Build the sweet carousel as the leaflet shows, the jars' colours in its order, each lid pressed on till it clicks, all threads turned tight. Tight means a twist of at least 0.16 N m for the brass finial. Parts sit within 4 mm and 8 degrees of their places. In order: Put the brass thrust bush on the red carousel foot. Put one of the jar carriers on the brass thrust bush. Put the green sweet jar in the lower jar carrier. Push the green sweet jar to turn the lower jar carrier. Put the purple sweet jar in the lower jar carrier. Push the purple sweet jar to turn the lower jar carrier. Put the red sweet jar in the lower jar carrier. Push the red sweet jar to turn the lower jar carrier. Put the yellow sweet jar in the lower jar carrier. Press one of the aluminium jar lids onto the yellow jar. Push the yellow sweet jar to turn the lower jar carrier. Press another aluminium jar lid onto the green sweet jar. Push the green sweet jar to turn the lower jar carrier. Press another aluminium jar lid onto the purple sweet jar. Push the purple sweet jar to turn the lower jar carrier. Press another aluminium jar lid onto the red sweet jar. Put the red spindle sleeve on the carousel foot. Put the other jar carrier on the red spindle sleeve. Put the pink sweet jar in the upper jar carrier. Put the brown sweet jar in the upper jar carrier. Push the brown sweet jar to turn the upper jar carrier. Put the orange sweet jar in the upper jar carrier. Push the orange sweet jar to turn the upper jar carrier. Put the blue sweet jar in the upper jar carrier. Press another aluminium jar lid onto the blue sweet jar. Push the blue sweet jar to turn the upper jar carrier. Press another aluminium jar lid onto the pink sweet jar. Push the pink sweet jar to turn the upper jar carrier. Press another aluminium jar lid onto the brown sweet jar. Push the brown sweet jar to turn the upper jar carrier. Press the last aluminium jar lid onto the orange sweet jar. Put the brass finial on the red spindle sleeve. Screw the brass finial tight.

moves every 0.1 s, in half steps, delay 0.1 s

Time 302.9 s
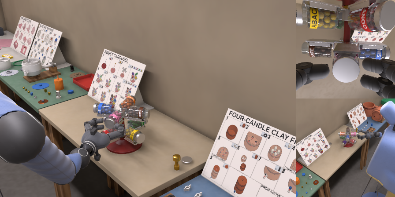C525 R452682591532499595405500532050t500463659i515535661m485535661e420604434

R494496514
R481496520496500501500
R466496527496500501500
R449496532496500501500
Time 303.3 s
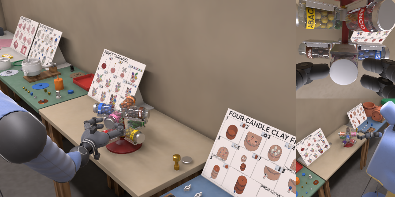C525 R450682594532501595405500532050t500463660i515535661m485536661e422605435

R437498540
R431498550e532526536
R434498559e537536547
R443496569e539542555
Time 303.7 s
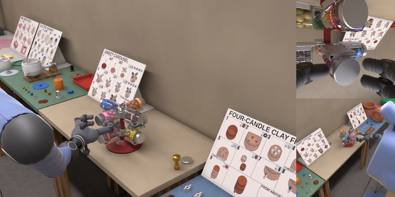C525 R439682601532502595405500532050t500463660i515535661m485536661e425608440

R453498574e543542560
R467496577
R480498573
R489498553
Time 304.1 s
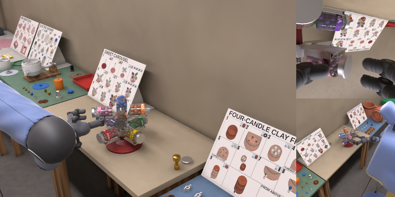C525 R429682617532502595405500532050t500463660i515535661m485536661e435618453

R493498533
R496496514
hold
hold
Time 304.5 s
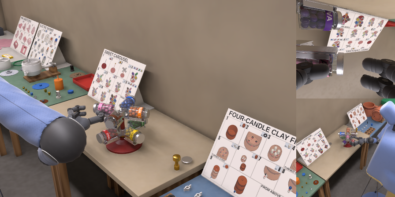C525 R428682625532502595405500532050t500463660i515535661m485536661e438622460

hold
hold
hold
R498498501
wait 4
R497496497t500501499i500500499m500499499
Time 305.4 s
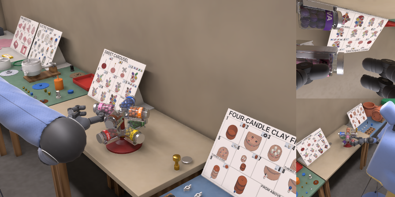C525 R428682625532502595405500532050t500463660i515535661m485536661e438622460

R492492481
R488488460
R485484429
R489482405
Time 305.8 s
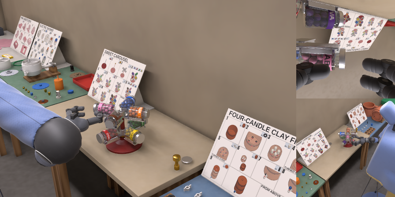C525 R427681619532502595405500533049t500464659i515535660m485535660e436620456

R498486394
R508494393
R524502399494498502500
R536508404488496503500
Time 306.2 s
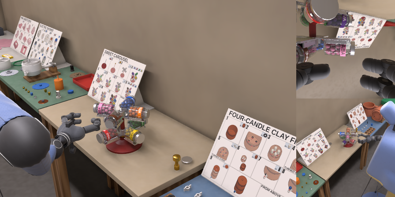C525 R428679596533503595405500533049t500464659i515535660m485535660e422608437

R550510416479494506500
R560514428469494509500
R570514440464492511500
R577516450462492511500
